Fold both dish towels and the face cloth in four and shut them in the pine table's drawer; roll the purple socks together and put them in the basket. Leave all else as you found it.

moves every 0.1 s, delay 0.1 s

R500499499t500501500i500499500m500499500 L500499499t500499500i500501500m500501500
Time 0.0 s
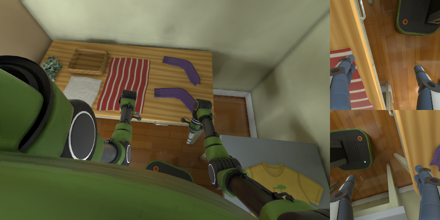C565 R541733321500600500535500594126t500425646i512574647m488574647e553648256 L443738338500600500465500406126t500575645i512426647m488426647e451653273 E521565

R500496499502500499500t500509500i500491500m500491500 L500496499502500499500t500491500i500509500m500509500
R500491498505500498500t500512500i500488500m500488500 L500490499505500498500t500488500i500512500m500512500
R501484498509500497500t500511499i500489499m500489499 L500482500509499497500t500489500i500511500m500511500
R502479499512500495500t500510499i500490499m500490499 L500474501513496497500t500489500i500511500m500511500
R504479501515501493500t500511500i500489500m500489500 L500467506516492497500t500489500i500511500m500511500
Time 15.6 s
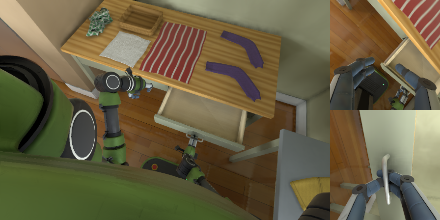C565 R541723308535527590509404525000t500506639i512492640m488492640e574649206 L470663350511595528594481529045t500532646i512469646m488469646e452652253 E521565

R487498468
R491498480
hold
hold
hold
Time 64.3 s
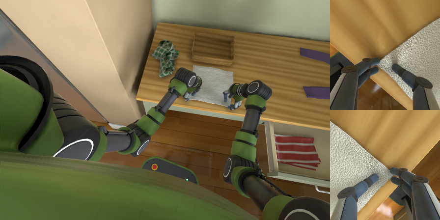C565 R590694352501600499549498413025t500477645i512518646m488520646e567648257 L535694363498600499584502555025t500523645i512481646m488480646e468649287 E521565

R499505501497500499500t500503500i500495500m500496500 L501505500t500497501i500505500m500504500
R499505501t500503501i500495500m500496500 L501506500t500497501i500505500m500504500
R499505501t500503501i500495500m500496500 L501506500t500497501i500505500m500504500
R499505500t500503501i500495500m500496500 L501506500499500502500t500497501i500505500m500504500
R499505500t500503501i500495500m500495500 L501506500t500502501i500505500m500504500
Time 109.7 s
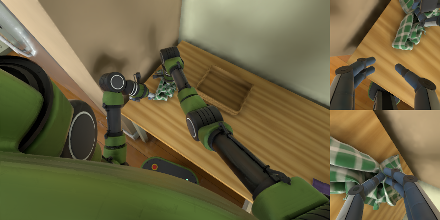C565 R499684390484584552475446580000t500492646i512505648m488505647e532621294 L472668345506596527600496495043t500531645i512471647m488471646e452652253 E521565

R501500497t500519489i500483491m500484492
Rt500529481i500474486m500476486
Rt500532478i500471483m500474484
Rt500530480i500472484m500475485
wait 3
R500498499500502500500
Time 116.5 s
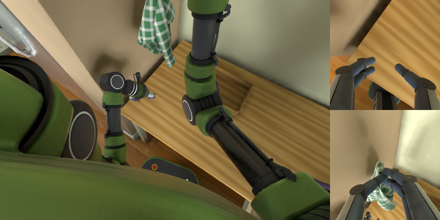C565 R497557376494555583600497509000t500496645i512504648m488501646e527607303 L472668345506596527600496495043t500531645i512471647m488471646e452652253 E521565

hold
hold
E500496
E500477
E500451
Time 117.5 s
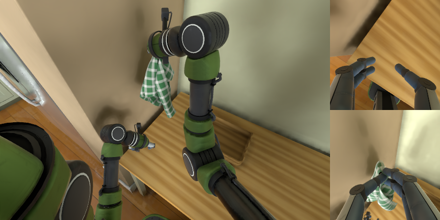C548 R497563371494555583600497509000t500496645i512504648m488501646e528612298 L472673340506596527600496494043t500531645i512471647m488471646e452658248 E521548

hold
hold
hold
hold
hold
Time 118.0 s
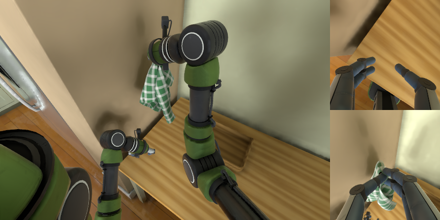C547 R497563371494555583600497509000t500496645i512504648m488501646e528612298 L472673340506596527600496494043t500531645i512471647m488471646e452658248 E521547

hold
Rt500528483i500494495m500499496
Ri500509499m500501497
Ri500509499m500498496
Ri500510499m500491494
Ri500507499m500487493
hold
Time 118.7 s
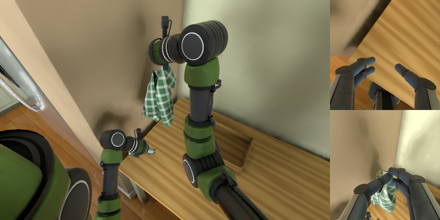C547 R497563371494555583600497509000t500507640i512517647m488512646e528612298 L472673340506596527600496494043t500531645i512471647m488471646e452658248 E521547

hold
R501499498
hold
hold
hold
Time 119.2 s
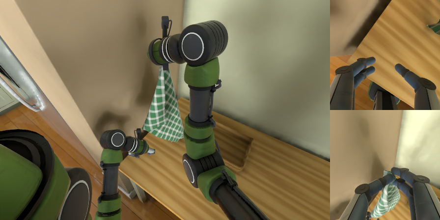C547 R497563371494555583600497509000t500510639i512522647m488514646e528612297 L472673340506596527600496494043t500531645i512471647m488471646e452658248 E521547

hold
hold
hold
hold
hold
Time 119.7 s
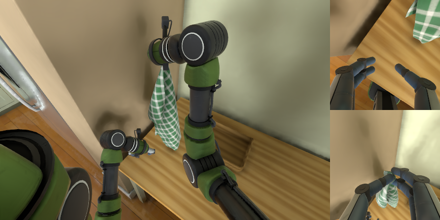C547 R497563371494555583600497509000t500510639i512522647m488514646e528612298 L472673340506596527600496494043t500531645i512471647m488471646e452658248 E521547

hold
hold
hold
hold
hold
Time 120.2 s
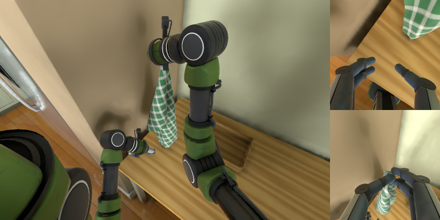C547 R497563371494555583600497509000t500510639i512522647m488514646e528612298 L472673340506596527600496494043t500531645i512471647m488471646e452658248 E521547

hold
hold
hold
hold
hold
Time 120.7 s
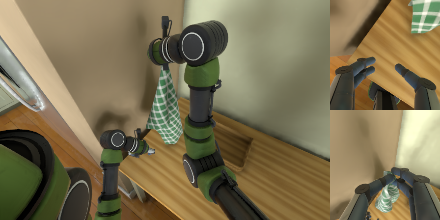C547 R497563371494555583600497509000t500510639i512522647m488514646e528612298 L472673340506596527600496494043t500531645i512471647m488471646e452658248 E521547

hold
hold
hold
hold
hold
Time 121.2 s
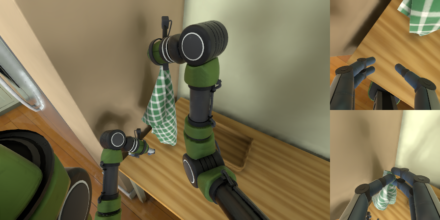C547 R497563371494555583600497509000t500510639i512522647m488514646e528612298 L472673340506596527600496494043t500531645i512471647m488471646e452658248 E521547

hold
hold
hold
hold
hold
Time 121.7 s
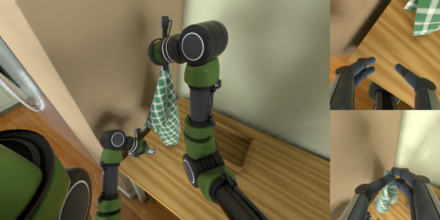C547 R497563371494555583600497509000t500510639i512522647m488514646e528612298 L472673340506596527600496494043t500531645i512471647m488471646e452658248 E521547

hold
hold
hold
hold
hold
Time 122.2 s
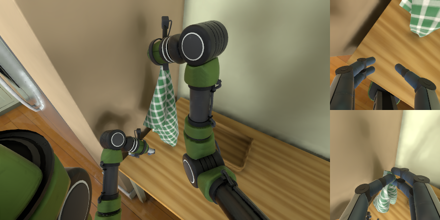C547 R497563371494555583600497509000t500510639i512522647m488514646e528612298 L472673340506596527600496494043t500531645i512471647m488471646e452658248 E521547

Ri500491500m500490498
Ri500481494m500483493
Ri500481493
Ri500480492
hold
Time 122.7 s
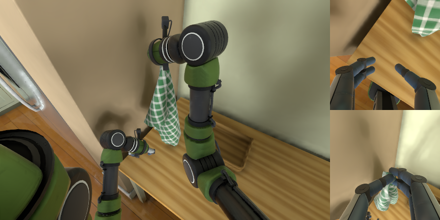C547 R497563371494555583600497509000t500510638i512517646m488515646e528612298 L472673340506596527600496494043t500531645i512471647m488471646e452658248 E521547

hold
hold
hold
hold
hold
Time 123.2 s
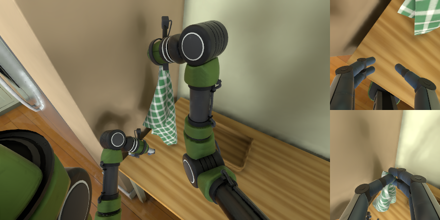C547 R497563371494555583600497509000t500510638i512516646m488514646e528612298 L472673340506596527600496494043t500531645i512471647m488471646e452658248 E521547

hold
hold
hold
hold
hold
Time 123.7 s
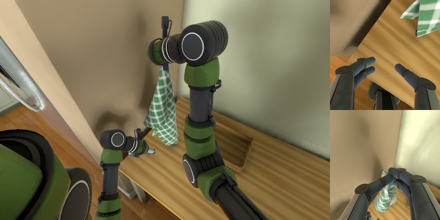C547 R497563371494555583600497509000t500510638i512516646m488514646e528612298 L472673340506596527600496494043t500531645i512471647m488471646e452658248 E521547

hold
hold
hold
hold
hold
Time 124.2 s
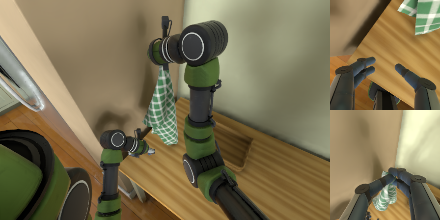C547 R497563371494555583600497509000t500510638i512516646m488514646e528612298 L472673340506596527600496494043t500531645i512471647m488471646e452658248 E521547

hold
hold
hold
hold
hold
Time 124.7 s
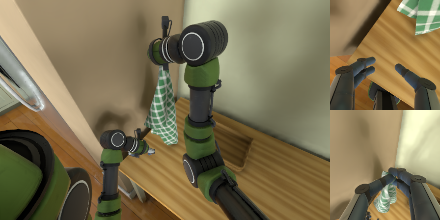C547 R497563371494555583600497509000t500510638i512516646m488514646e528612298 L472673340506596527600496494043t500531645i512471647m488471646e452658248 E521547

hold
hold
hold
hold
hold
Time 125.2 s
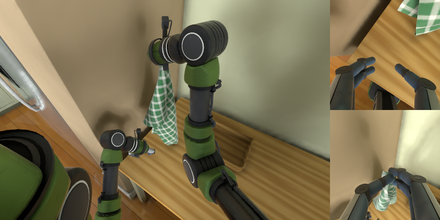C547 R497563371494555583600497509000t500510638i512516646m488514646e528612298 L472673340506596527600496494043t500531645i512471647m488471646e452658248 E521547

hold
hold
hold
hold
hold
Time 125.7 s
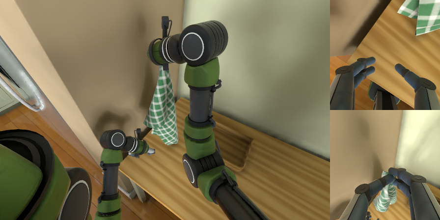C547 R497563371494555583600497509000t500510638i512516646m488514646e528612298 L472673340506596527600496494043t500531645i512471647m488471646e452658248 E521547

hold
B499499499
B493495496
B484489490
B474481484
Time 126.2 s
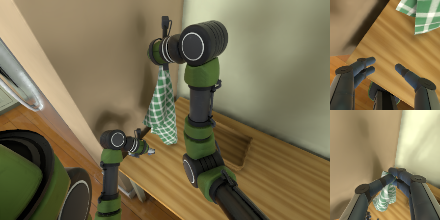C547 R497563370495556583600497509000t500510638i512516646m488514646e528612297 L472674339506596526600495495043t500531645i512471647m488471646e452658247 E521547

B465474478
B456469474
B450466470
B447463468
B446462467
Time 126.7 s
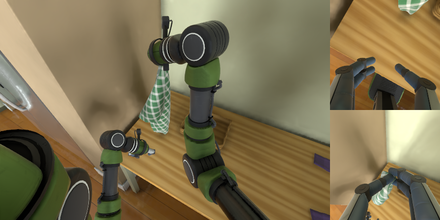C547 R497563370494555583600497509000t500510638i512516646m488514646e525612301 L472673339506596527600496494043t500531645i512471647m488471646e450658250 E521547

B446463467
B449465468
B453467471
B460471475
B467477480
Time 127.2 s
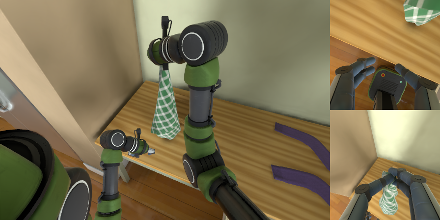C547 R497563371494555583600497509000t500510638i512516646m488514646e526612301 L472673340506596527600496495043t500531645i512471647m488471646e451658251 E521547

B477484486
B487491492
hold
hold
hold
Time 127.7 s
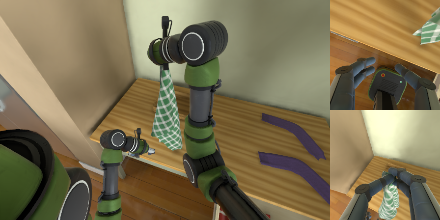C547 R497563371494555583600497509000t500510638i512516646m488514646e528613298 L472673340506596527600496495043t500531645i512471647m488471646e452658249 E521547

hold
hold
hold
hold
hold
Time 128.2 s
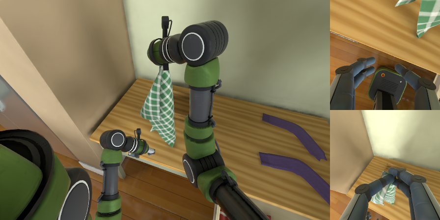C547 R497563371494555583600497509000t500510638i512516646m488514646e528612298 L472673340506596527600496494043t500531645i512471647m488471646e452658248 E521547

hold
hold
hold
hold
hold
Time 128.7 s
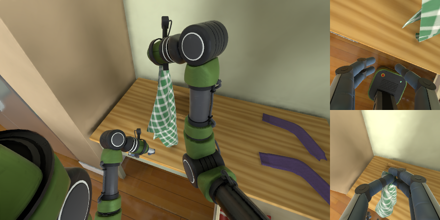C547 R497563371494555583600497509000t500510638i512516646m488514646e528612297 L472673340506596527600496494043t500531645i512471647m488471646e452658248 E521547

hold
hold
hold
hold
hold
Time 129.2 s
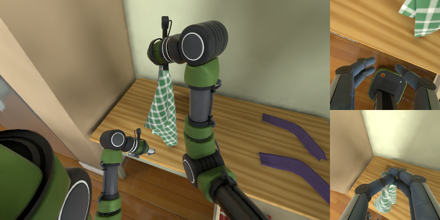C547 R497563371494555583600497509000t500510638i512516646m488514646e528612297 L472674340506596527600496494043t500531645i512471647m488471646e452658248 E521547

hold
hold
hold
hold
hold
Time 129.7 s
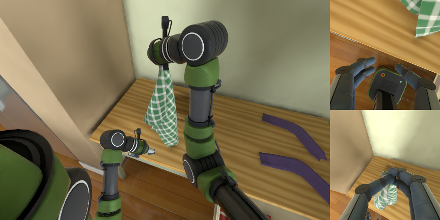C547 R497563371494555583600497509000t500510638i512516646m488514646e528612298 L472673340506596527600496494043t500531645i512471647m488471646e452658248 E521547

hold
hold
hold
hold
hold
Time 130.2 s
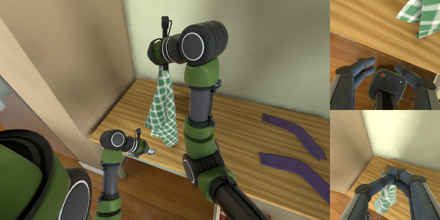C547 R497563371494555583600497509000t500510638i512516646m488514646e528612298 L472673340506596527600496494043t500531645i512471647m488471646e452658248 E521547

hold
hold
hold
hold
hold
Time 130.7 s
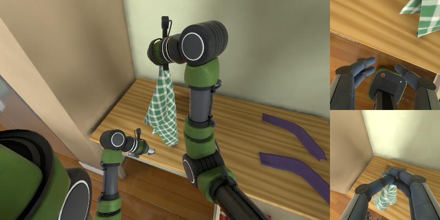C547 R497563371494555583600497509000t500510638i512516646m488514646e528612298 L472673340506596527600496494043t500531645i512471647m488471646e452658248 E521547

hold
hold
hold
hold
hold
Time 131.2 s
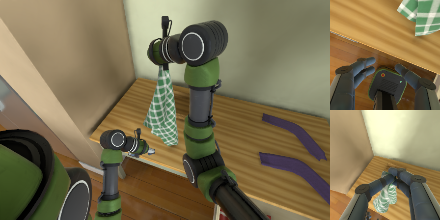C547 R497563371494555583600497509000t500510638i512516646m488514646e528612298 L472673340506596527600496494043t500531645i512471647m488471646e452658248 E521547

hold
hold
hold
hold
hold
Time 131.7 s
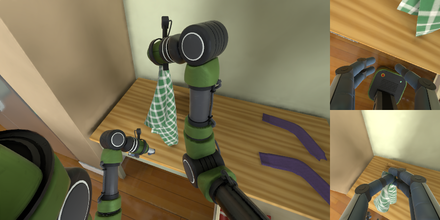C547 R497563371494555583600497509000t500510638i512516646m488514646e528612298 L472673340506596527600496494043t500531645i512471647m488471646e452658248 E521547

hold
hold
hold
hold
hold
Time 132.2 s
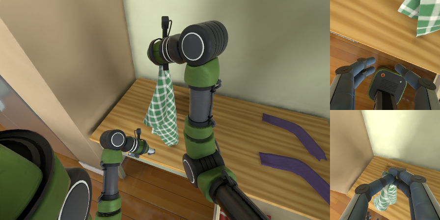C547 R497563371494555583600497509000t500510638i512516646m488514646e528612298 L472673340506596527600496494043t500531645i512471647m488471646e452658248 E521547

hold
hold
hold
hold
hold
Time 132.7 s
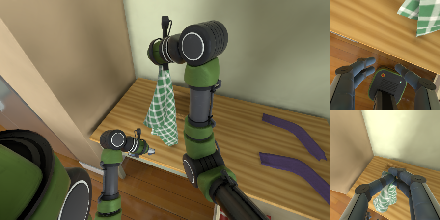C547 R497563371494555583600497509000t500510638i512516646m488514646e528612298 L472673340506596527600496494043t500531645i512471647m488471646e452658248 E521547

hold
hold
hold
hold
hold
hold
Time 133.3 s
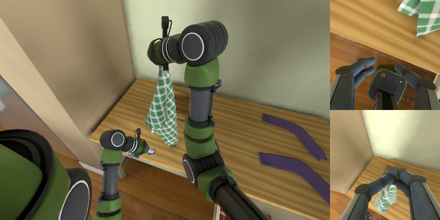C547 R497563371494555583600497509000t500510638i512516646m488514646e528612298 L472673340506596527600496494043t500531645i512471647m488471646e452658248 E521547

hold
hold
L497499502499499498500
L493498505499497496500t500492498i500506498m500505499
L486497511497494492500t500497500i500503500m500503500
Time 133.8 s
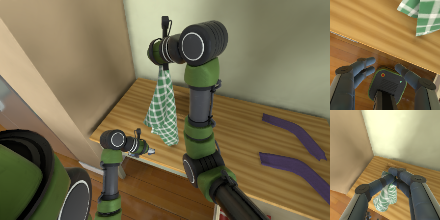C547 R497563371494555583600497509000t500510638i512516646m488514646e528612298 L472673340506596526600495495043t500531645i512471647m488471646e452658248 E521547

L480497516495492488500t500492498i500507499m500506499
L473496522493489484500t500482494i500515496m500514496
L468495525492488482500t500497500i500502500m500502500
L465495527491487481500t500508503i500494502m500496502
L464494528490486481500
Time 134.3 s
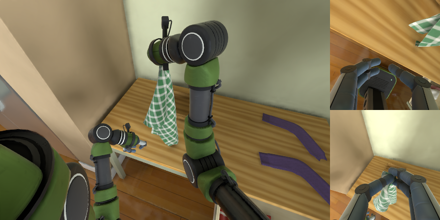C547 R497563371494555583600497509000t500510638i512516646m488514646e528612298 L463672347521596520597477508016t500516642i512483644m488481644e452659258 E521547

L467494528488486481500i500495501
L472495529486487483500
L481496529484488485500m500499500
L490497531482489487500
L500498531480489490500
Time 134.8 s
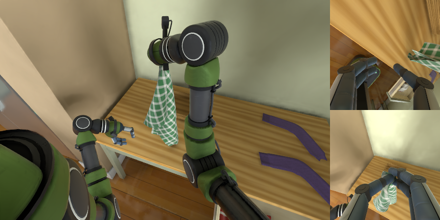C547 R497563371494555583600497509000t500510638i512516646m488514646e528612297 L450670360544589509583456533036t500527646i512474647m488475646e445657275 E521547

L507498532479490492500
L511499532478491493500
L513499533477491494500
L513500532476492495500
L513499532476492496500
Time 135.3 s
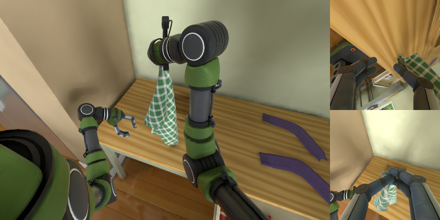C547 R497563370494555583600497509000t500510638i512516646m488514646e528612297 L453670374556582488571460559036t500527646i512474647m488474646e439652292 E521547

L512499529478493496500
L511499525481493497500
L509499518486495498500
L506499512491497499500
L504499506495498500500
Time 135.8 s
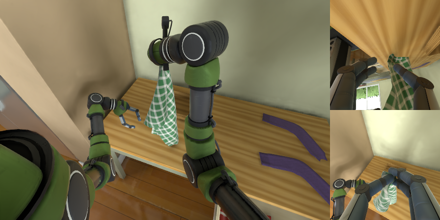C547 R497563370494555583600497509000t500510638i512516646m488514646e528612297 L458670386563571469562478575036t500527646i512474647m488474646e437645307 E521547

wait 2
L500499499
hold
L501499498t500497500i500503500m500503500
L504499496500499498500t500492498i500506499m500505499
L509499492500496496500t500497500i500502500m500502500
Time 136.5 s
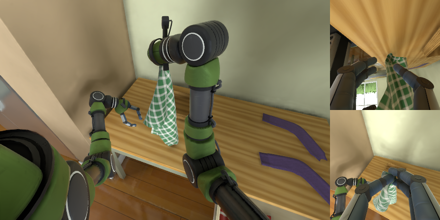C547 R497563370494555583600497509000t500510638i512516646m488514646e528612297 L458670387563570467561482577035t500527646i512475647m488475646e437643310 E521547

L516500485500493494500t500491497i500507498m500507498
L523500479500490491500t500502501i500499501m500500501
L528501475499488489500
L530502475498488488500i500497501m500497501
L529504478498490490500
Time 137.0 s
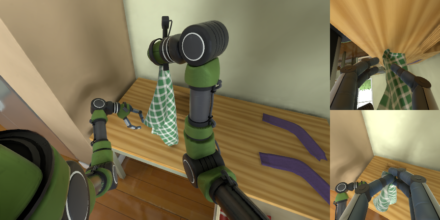C547 R497563370494555583600497509000t500510638i512516646m488514646e528612297 L466670382573563474550477583027t500522645i512478647m488479647e440650299 E521547

L526506482498493492500
L523508487499496495500
L521510491
L519510494
L517510495
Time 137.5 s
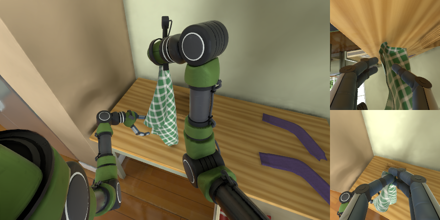C547 R497563371494555583600497509000t500510638i512516646m488514646e528612297 L477673375582554480538474589030t500524646i512477647m488477647e445655287 E521547

L514508496
L510505497
hold
L502501498
hold
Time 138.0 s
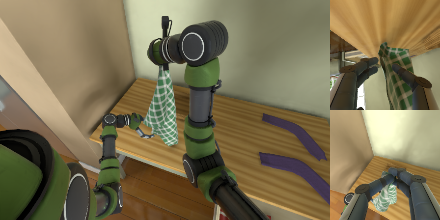C547 R497563370494555583600497509000t500510638i512516646m488514646e528612297 L482677374582554480538474589030t500524646i512477647m488477647e447656284 E521547

hold
hold
L501500496t500495500i500505500m500504500
L502501494m500505500
Lt500495500i500505500m500505500
Lt500495500i500506500m500505500
